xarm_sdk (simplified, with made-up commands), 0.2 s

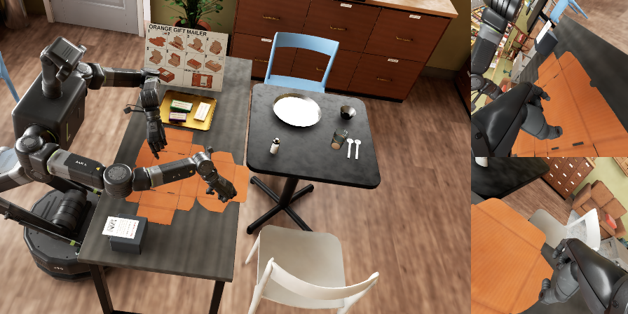R 737 -125 51, -11 -1 -99, 99 1 -11, 30, tips 16 16 107, 16 78 107, 6 44 74, -10 40 66, -22 39 59. L 441 45 85, 25 4 -97, -18 98 0, 41, tips 15 -9 126, 15 -87 127, 6 -43 73, -10 -40 65, -21 -39 58. Base. Camera 738 -1106 1385, 2 67 -74, 99 11 13
right.set_servo_cartesian([737.0, -125.5, 51.3, -173.8, 0.2, 90.6])
right.set_gripper_position(262)
right.move_thumb(15.7, 16.2, 106.8)
right.move_index(15.9, 78.1, 107.2)
right.move_middle(5.9, 43.7, 73.9)
right.move_ring(-9.8, 40.0, 65.8)
right.move_little(-21.7, 39.0, 59.2)
left.set_servo_cartesian([441.1, 44.6, 85.0, -179.8, 15.0, -169.4])
left.set_gripper_position(364)
left.move_thumb(15.3, -9.3, 125.6)
left.move_index(15.3, -87.3, 127.4)
left.move_middle(6.3, -43.5, 72.7)
left.move_ring(-9.5, -40.0, 64.7)
left.move_little(-21.1, -39.2, 58.4)
base.move(0.0, 0.0, 0.0)

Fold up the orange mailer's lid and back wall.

right.set_servo_cartesian([736.8, -125.5, 51.4, -173.9, 0.2, 90.6])
right.set_gripper_position(267)
right.move_thumb(15.5, 15.7, 106.9)
right.move_index(15.7, 78.2, 107.2)
right.move_middle(5.9, 43.7, 74.0)
right.move_ring(-9.9, 40.2, 65.5)
right.move_little(-21.3, 39.2, 59.0)
left.set_servo_cartesian([441.2, 44.8, 85.0, -179.8, 14.9, -169.3])
left.set_gripper_position(509)
left.move_thumb(15.0, 2.8, 124.4)
left.move_index(14.8, -96.2, 125.2)
left.move_middle(6.3, -43.6, 74.0)
left.move_ring(-9.6, -40.2, 66.0)
left.move_little(-21.0, -39.4, 59.6)
base.move(0.0, -0.1, 0.0)
